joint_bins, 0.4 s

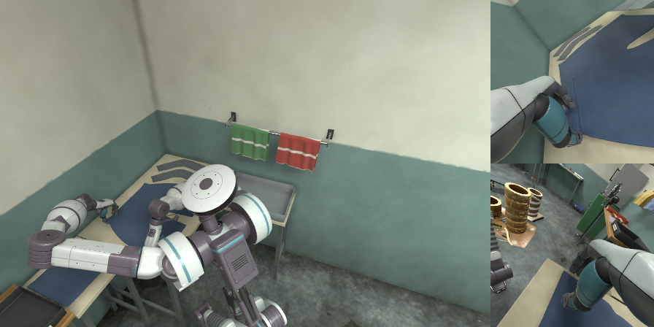R joints 110 17 -81 124 91 -66 -17, 395 197 837, -1 0 -100, -51 86 0, 53, tips 22 21 153, 30 95 155, 6 95 154. L joints -27 127 45 90 134 -37 -44, 815 306 838, 0 0 -100, -57 82 0, 54, tips 21 -21 153, 30 -95 155, 6 -96 154. Torso joints 289. Base. Camera -583 404 2093, 62 -51 -59, -64 -77 1

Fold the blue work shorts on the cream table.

125 128 126 128 125 129 127 116 128 128 128 128 128 128 128 128 128 124 128 128 128 128 131 127 116 128 128 128 128 128 128 128 128 128 128 128 128 128
